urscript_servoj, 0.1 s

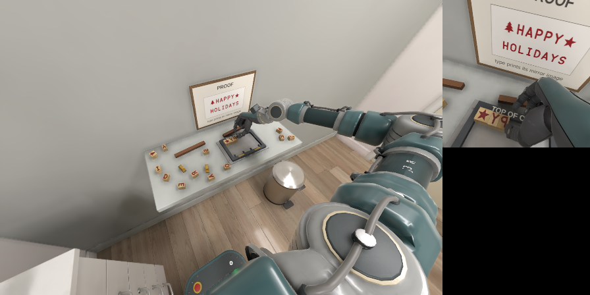R joints 77 87 -94 102 100 -30 21, 515 -352 902, 6 45 -89, 100 -9 2, 16, tips 15 25 124, 16 69 126, 7 43 72, -10 40 65, -21 39 59. Torso joints 668. Camera 119 -43 1385, 56 -31 -77, -49 -87 0
servoj([1.3480, 1.5184, -1.6350, 1.7808, 1.7373, -0.5199, 0.3612])
rq_move(212)
set_thumb([0.015, 0.025, 0.124])
set_index([0.016, 0.069, 0.126])
set_middle([0.007, 0.043, 0.072])
set_ring([-0.010, 0.040, 0.065])
set_little([-0.021, 0.039, 0.059])
set_torso([0.668])

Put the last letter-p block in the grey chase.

servoj([1.3784, 1.4856, -1.6019, 1.7085, 1.5095, -0.6179, 0.5652])
rq_move(211)
set_index([0.015, 0.069, 0.126])
set_middle([0.007, 0.043, 0.074])
set_ring([-0.010, 0.040, 0.066])
